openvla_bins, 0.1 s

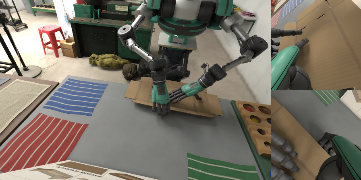R 140 86 754, 8 63 78, 9 77 -63, 96, tips 18 -31 114, 23 81 105, 4 84 111, -13 78 106, -32 69 91. L 269 58 820, -2 77 64, 100 1 1, 96, tips 15 37 106, 27 -144 97, 5 -153 103, -18 -145 97, -38 -123 85. Base. Camera 1357, 5 -76 -65

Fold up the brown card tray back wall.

128 128 128 128 128 128 255 128 128 128 128 128 128 128 128 128 128 128 128 128 128 128 128 125 129 127 132 130 255 128 128 128 128 128 128 128 128 128 128 128 128 128 128 128 128 128 128
